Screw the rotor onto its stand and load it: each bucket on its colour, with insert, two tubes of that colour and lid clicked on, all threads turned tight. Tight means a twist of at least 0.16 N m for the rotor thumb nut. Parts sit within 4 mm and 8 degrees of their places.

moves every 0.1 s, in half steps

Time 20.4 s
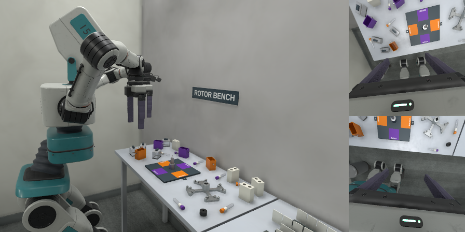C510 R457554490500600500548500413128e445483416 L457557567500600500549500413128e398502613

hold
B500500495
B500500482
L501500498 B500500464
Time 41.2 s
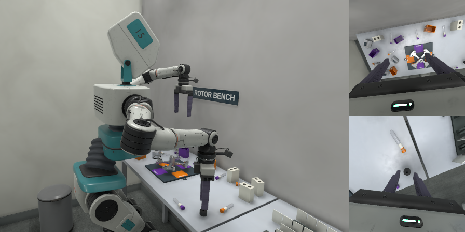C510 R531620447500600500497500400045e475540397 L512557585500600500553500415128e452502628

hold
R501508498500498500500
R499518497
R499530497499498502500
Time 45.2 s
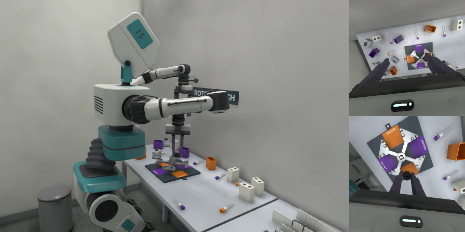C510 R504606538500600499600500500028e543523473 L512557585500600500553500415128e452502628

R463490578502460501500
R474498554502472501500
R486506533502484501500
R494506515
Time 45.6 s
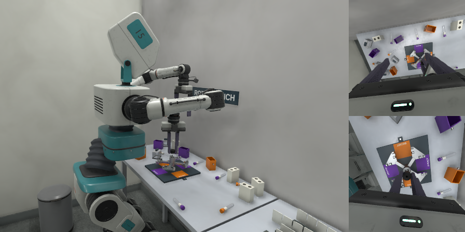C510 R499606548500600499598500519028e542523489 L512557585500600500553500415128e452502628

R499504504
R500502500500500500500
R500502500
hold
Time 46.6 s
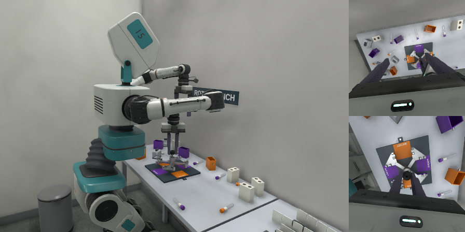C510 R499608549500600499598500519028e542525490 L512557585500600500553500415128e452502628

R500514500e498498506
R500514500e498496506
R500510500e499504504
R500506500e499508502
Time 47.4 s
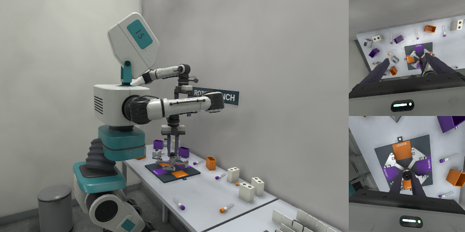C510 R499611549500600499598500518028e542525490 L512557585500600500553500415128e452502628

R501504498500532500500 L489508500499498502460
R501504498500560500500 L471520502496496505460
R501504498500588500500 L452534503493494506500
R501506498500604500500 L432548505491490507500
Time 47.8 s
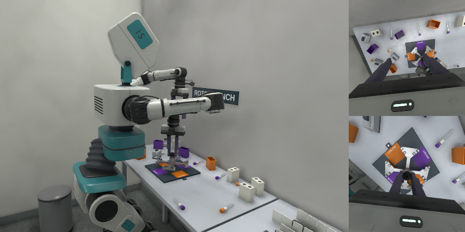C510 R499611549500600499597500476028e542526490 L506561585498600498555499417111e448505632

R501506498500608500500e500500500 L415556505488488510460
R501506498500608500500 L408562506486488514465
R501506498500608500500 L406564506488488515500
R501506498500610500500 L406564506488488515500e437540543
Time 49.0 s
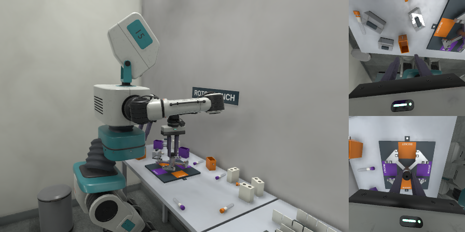C510 R499611549500600500405500468028e542527490 L447601589474592469576500434054e405530654

R501506498498608499500 L484510503
R501506498499608497500 L495504502
R501506498499608497500
R501506498498608499500e498498506
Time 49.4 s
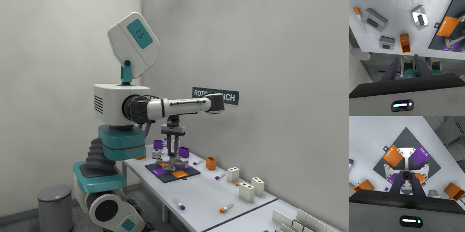C510 R499611549500600500412500547028e542527490 L446602589474591469576500435054e403530654

R501506498499610497500
R501506498499610497500
R501506498499608497500
R501506498501608498500
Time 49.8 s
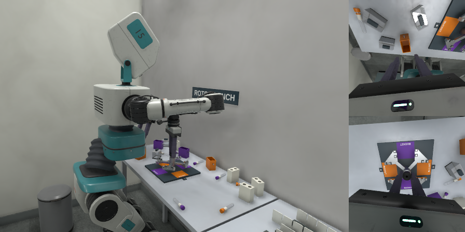C510 R499611549500600500475500597028e542527490 L446601589474592470576500435054e404530654

R501506498501608498500
R501506498498606499500e498500506
R503506499500600500500
R503506499501574498500
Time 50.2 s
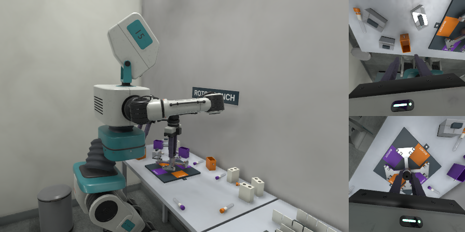C510 R499611549500600500548500588028e542527490 L446601589474592470576500435054e404531654

R501506498499544497500
R501506498500522500500
hold
hold
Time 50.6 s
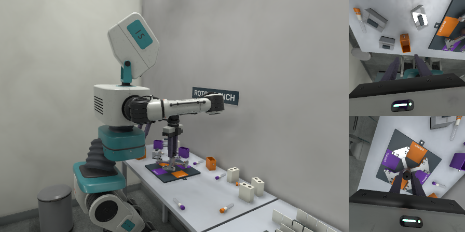C510 R499611549500600500560500580028e542527490 L446601589474592470576500435054e404531654

R503506499500500500516
hold
hold
hold
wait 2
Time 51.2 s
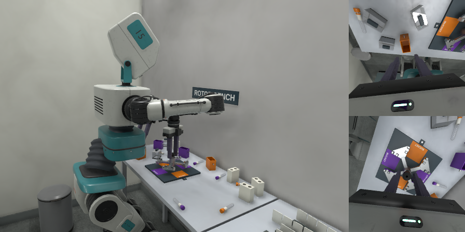C510 R499612549500600500560500580044e542528490 L446601589474591470576500435054e404531654

R500500500501498498500
R500500500500486500500
R498500499500468500500
R500498500500436500500
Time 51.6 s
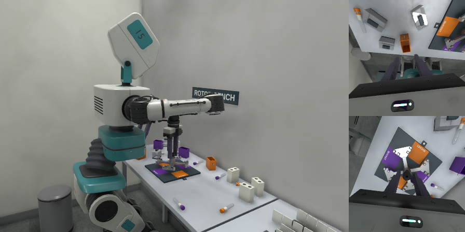C510 R499612549500600500550500587044e542528490 L446601589474592470576500435054e404531654

R500498500498406499500
R499500502498394499500e501494503
R499500502499390502500
R500500500499388502500
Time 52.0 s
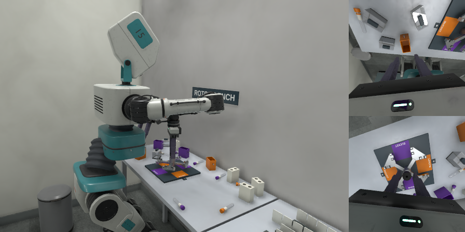C510 R499612549501600499475501597044e542527490 L446601589474592470576500435054e404530654

R501500498500388500500
R500500500500388500500e500494500
R500500500500388500500
R500500500500386500500
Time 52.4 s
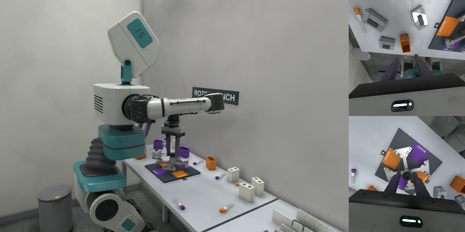C510 R499612549501600500410501544044e542527490 L446601589474592470576500435054e404530654

R500500500498386499500
R500498500498388499500
R500498500499388502500
R500500500499388502500e498492499
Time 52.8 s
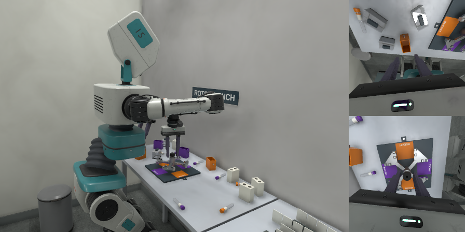C510 R499611549501600500408501460044e542527490 L446601589474591470576500435054e404530654

R500500500500388500500
R500498500500388500500
R500498500500388500500
R500500500500388500500
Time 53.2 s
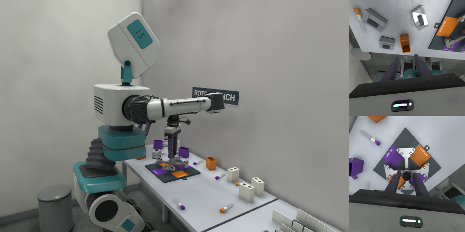C510 R499611549501600500471501404044e542526490 L446601589474592470576500435054e404530654

R500500500498388499500e499494504
R500500500498388499500
R500500500499388502500
R500500500499388502500
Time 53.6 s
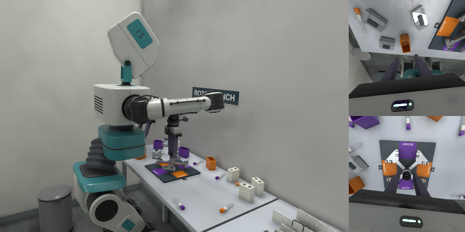C510 R499611549500600500553500415044e542526490 L446601589474592470576500435054e404530654

R500500500500386500500
R500500500500386500500e499496502
R500500500500388500500
R500498500500390500500
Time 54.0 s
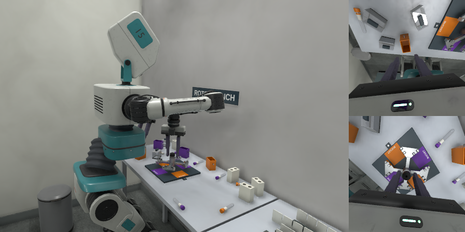C510 R499611549500600500599500486044e542526489 L446601589474592470576500435054e404530654

R500500500500398500500
R500500500500424500500
R500500500500454500500
R500500500501480498500
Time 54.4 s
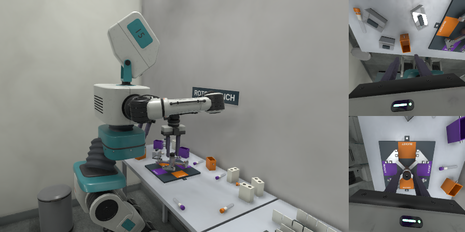C510 R499611549499600500590501543044e542526489 L446601589474591470576500435054e404530654

R500500500501494498500
hold
hold
R500500500500502500480
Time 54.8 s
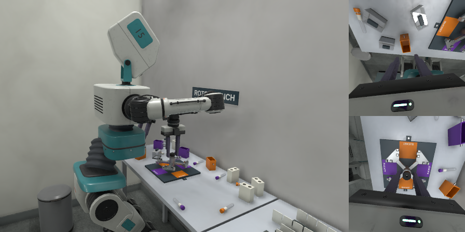C510 R499611549500600500589500546044e542526490 L446601589474592470576500435054e404530654

hold
hold
hold
hold
hold
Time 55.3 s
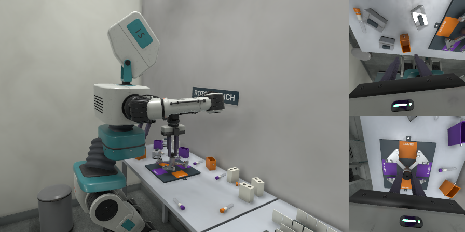C510 R499611549500600500589500545028e542526490 L446601589474592470576500435054e404530654

R500500500500506500494e500494500
R500500500500520500500e500494500
R500500500500548500500
R500500500500580500500
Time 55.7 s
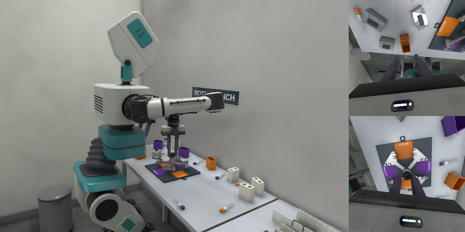C510 R499611549500600500598500519028e542526490 L446601589474592470576500435054e404530654

R500500500500602500500e501498498
R500500500500610500500
R502500501500612500500
R502500501502612501500
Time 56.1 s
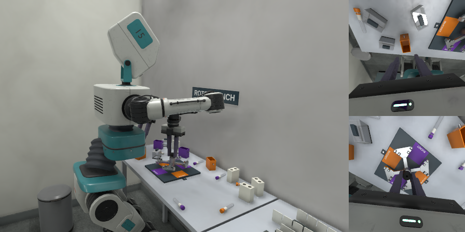C510 R499611549500600500580500440028e542526490 L446601589474592470576500435054e404530654

R502500501500612500500e501496498
R502500501500612500500
R502500501502614501500
R502500501500614500500
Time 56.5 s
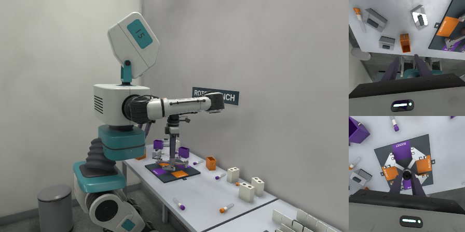C510 R499611549500600500506500400028e542526490 L446601589474592470576500435054e404530654

R503500499500612500500e501498498
R503500499501612498500
R503500499501612498500
R503500499500612500500e501500496
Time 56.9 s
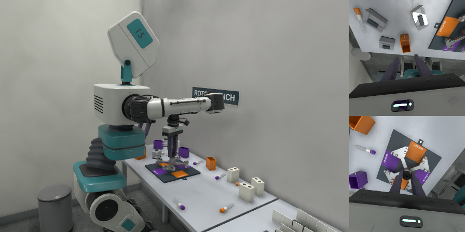C510 R499611549500600500429500430028e542526490 L446601589474591470576500435054e404530654

R503500499500614500500
R503500499501614498500
R501500498500612500500e497496503
R501500498500612500500
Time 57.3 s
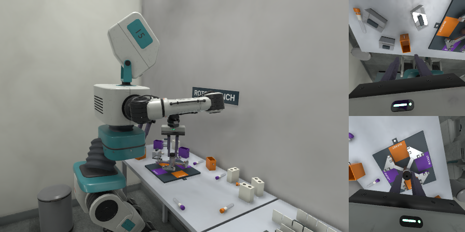C510 R499611549500600500400500509028e542526490 L446602589474592470576500435054e404530654

R501500498500612500500
R501500498500612500500
R501500498498612499500
R501500498500612500500
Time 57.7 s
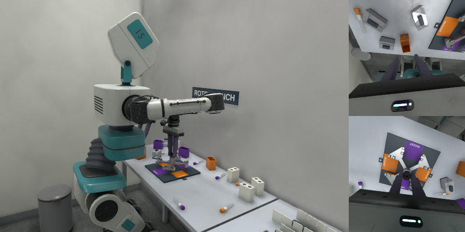C510 R499611549500600500442500582028e542527490 L446601589474592470576500435054e404530654

R501500498500612500500e501498498
R501500498498614499500
R500500500500612500500
R500500500500608500500e500498500
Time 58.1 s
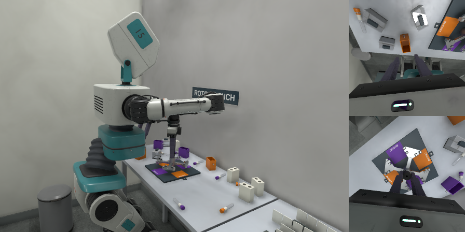C510 R499611549500600500524500597028e542527489 L446601589474591470576500435054e404530654

R500500500500590500500
R500500500500560500500
R500500500500532500500
R500500500500514500500
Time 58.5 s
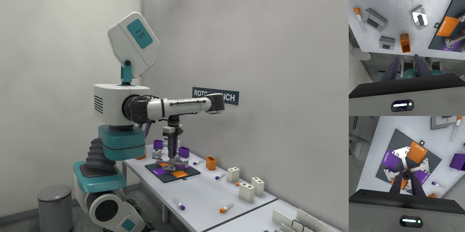C510 R499611549500600500560500580028e542527490 L446601589474592470576500435054e404530654

hold
hold
R500500500500498500517
hold
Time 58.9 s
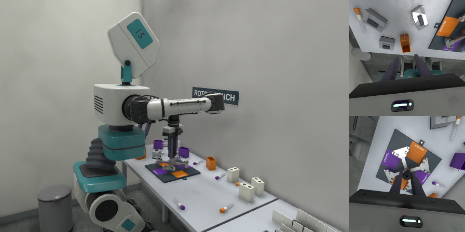C510 R499611549500600500560500580028e542527490 L446601589474592470576500435054e404530654

hold
hold
hold
hold
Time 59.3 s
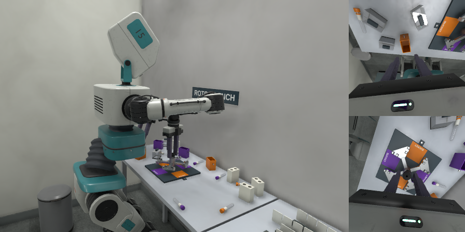C510 R499611549500600500560500580045e542527490 L446601589474592470576500435054e404530654

R500500500500498500500
R500500500500486500500 L500504500
R500500500500468500500 L500508500
R500500500500436500500 L500518500
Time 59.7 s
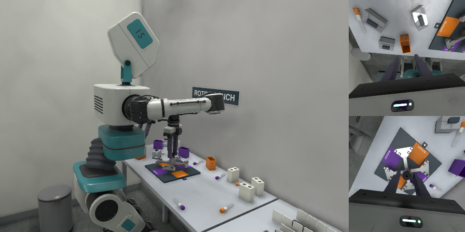C510 R499611549500600500544500590045e542527490 L446603589474592470576500435054e404531654

R500500500500408500500e500496500 L500526500
R500500500500394500500 L500528500
R500500500500388500500 L500524500
R500500500500388500500 L500516500
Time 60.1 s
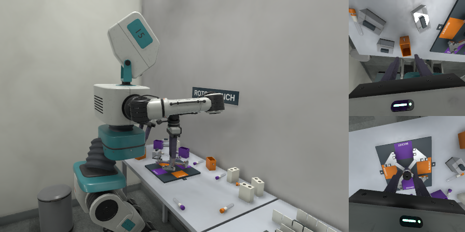C510 R499611549500600500465500593045e542527490 L446608589473591469576500435054e405533654

R500500500500388500500e500496500 L502508501
R500500500500386500500
R500500500500386500500
R500500500500388500500
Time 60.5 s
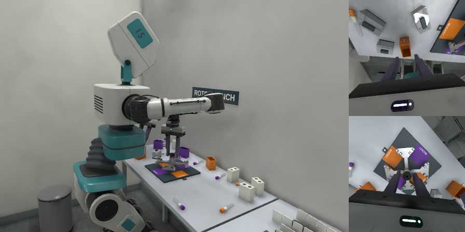C510 R499611549500600500406500533045e542526490 L446609589474591470576500435054e405533654

R500500500500388500500e500496500
R500500500500388500500
R500500500500388500500
R500500500500388500500
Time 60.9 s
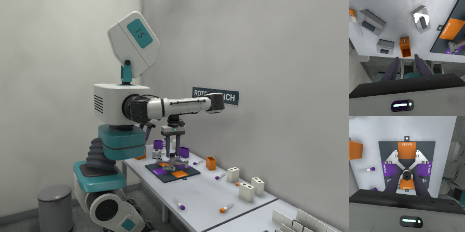C510 R499611549500600500413500450045e542526490 L446609589474592470576500435054e405533654

R500500500500388500500e501496498
R500500500500388500500
R500500500500386500500
R500500500500386500500
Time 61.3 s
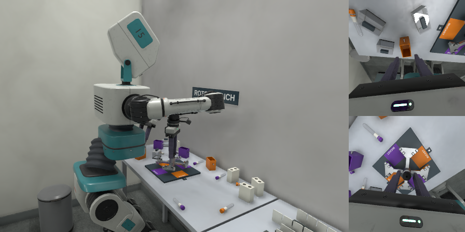C510 R499611549500600500482500402045e542526490 L446609589474592470576500435054e405533654

R500500500500388500500
R500500500500388500500e496494505
R500500500500388500500
R500500500500388500500
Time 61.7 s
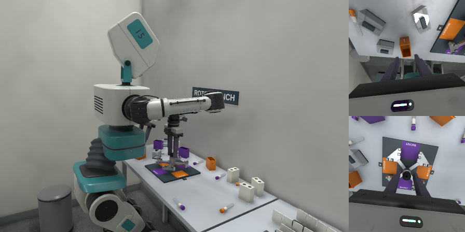C510 R499611549500600501563501422045e542526489 L446609589474592470576500435054e405533654

R500500500500388500500
R500500500500388500500
R500500500500388500500e499496502
R500500500501388498500
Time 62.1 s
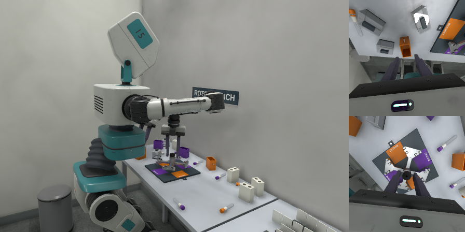C510 R499611549499600500600501497045e542526489 L446609589474592470576500435054e405533654

R500500500501396498500
R500500500498424499500
R500500500500454500500
R500500500500480500500
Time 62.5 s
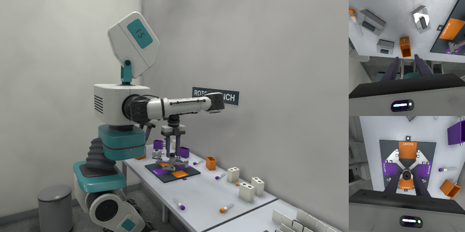C510 R499611549500600500589500546045e542526490 L446609589474591470576500435054e405533654

R500500500
R500500500500500500500
hold
R500500500500500500478
hold
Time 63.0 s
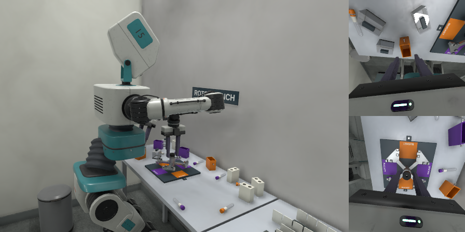C510 R499611549500600500589500546045e542526490 L446609589474592470576500435054e405533654

hold
hold
hold
hold
